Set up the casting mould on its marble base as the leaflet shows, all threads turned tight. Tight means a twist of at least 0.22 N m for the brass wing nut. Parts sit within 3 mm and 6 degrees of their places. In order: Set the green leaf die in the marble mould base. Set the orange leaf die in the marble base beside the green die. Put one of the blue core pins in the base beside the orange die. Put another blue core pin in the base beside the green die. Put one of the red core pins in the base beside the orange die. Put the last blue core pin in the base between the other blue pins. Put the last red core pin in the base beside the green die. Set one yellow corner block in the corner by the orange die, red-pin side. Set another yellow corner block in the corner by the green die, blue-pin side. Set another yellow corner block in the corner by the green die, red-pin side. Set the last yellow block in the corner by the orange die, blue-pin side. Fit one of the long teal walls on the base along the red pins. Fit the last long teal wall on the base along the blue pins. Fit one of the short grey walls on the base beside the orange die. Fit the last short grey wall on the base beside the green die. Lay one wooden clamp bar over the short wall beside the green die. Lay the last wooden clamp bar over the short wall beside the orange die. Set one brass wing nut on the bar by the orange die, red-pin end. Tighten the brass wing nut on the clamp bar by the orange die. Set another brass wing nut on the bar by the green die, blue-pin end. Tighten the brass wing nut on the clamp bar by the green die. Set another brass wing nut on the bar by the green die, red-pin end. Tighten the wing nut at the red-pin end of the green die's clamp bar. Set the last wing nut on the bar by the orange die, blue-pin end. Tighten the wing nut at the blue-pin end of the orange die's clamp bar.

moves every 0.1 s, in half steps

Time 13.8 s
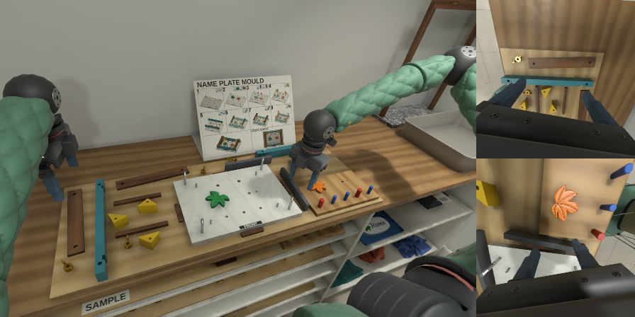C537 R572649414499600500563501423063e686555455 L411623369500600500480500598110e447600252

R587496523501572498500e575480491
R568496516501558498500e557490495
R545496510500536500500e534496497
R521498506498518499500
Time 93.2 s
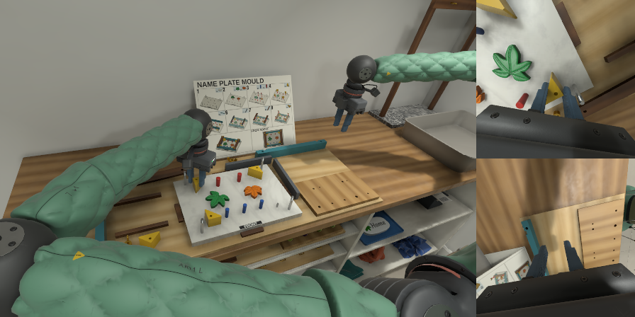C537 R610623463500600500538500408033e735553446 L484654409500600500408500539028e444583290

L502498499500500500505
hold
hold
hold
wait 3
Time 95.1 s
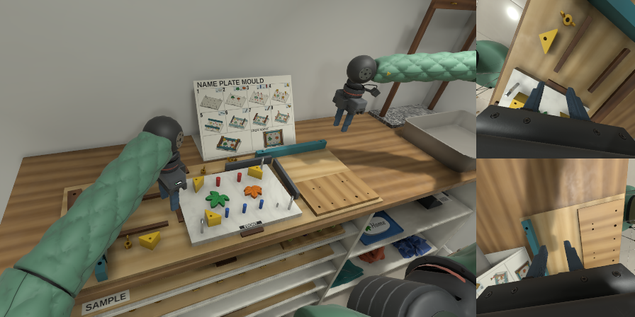C537 R610623463500600500538500408033e735553446 L469643373500600501438500578043e447603252

L460518400500538500500
L464516410498536501500e529572421
L472518433498528501500
L484516459500516500500
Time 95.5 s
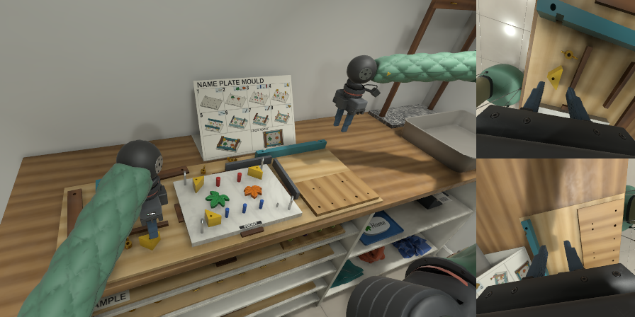C537 R610623463500600500538500408033e735554446 L462648356500600501457500590043e453619234

L495508480500508500500
hold
hold
hold
hold
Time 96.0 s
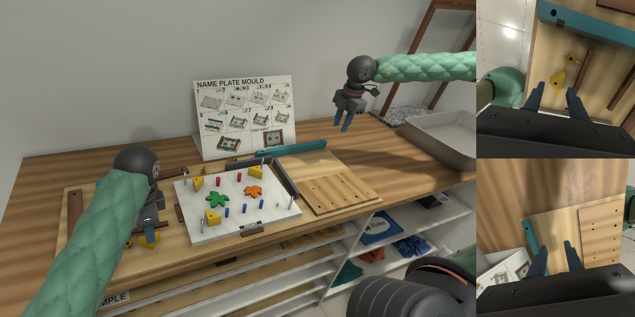C537 R610624463500600500538500408033e735554446 L461649355500600500459500591043e455622231

hold
hold
L501516498499498502500
L501536498
L501544498e501488498
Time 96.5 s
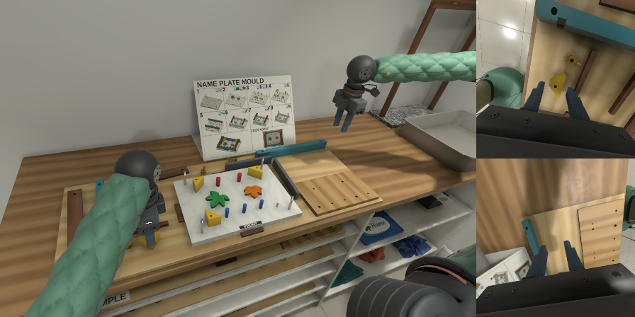C537 R610623463500600500538500408033e735554446 L461653354500600500459500591043e455622231

L502538499
L502520499
L502504499500500500500
hold
L502496499500500500460
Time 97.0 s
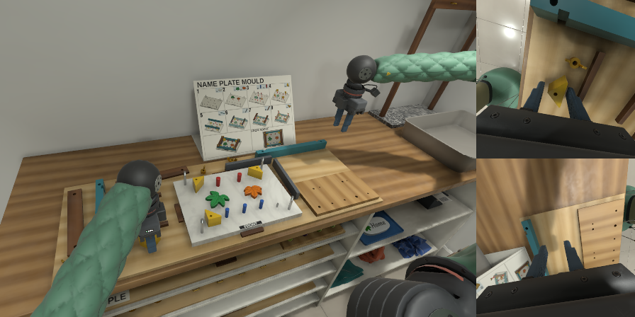C537 R610623463500600500538500408033e735553446 L461659354500600500459500591043e456621230

L502496499500500500460
L502496501500500500460
L502496501500500500469
L502496499
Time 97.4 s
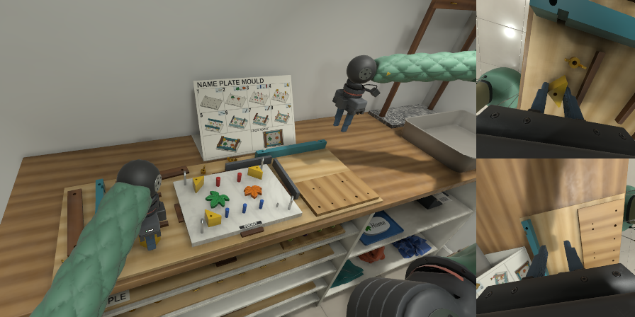C537 R610623463500600500538500408033e735553446 L461659355500600500459500591028e456621230

hold
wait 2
L504476499
L508452502500498500500
L521430508500494500500
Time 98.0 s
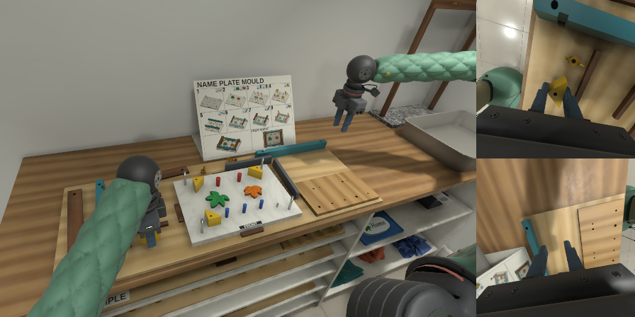C537 R610623463500600500538500408033e735553446 L462654355500600500458500591028e455620230

L536416514500492500500
L558418524500486500500
L578432533500482500500
L591452539500480500500
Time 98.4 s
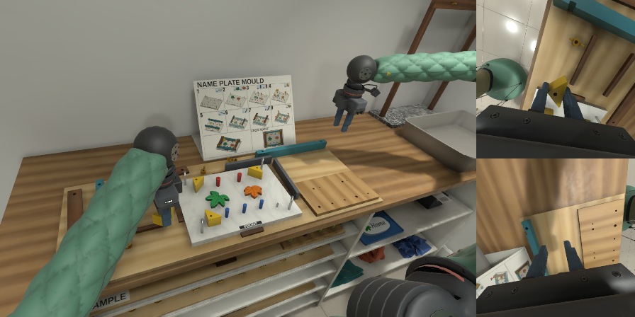C537 R610623463500600500538500408033e735553446 L473638360500600500449500586028e451612239

L597466540500478500500
L601480541500476500500
L603488542501476498500e482436584
L605496542501476498500
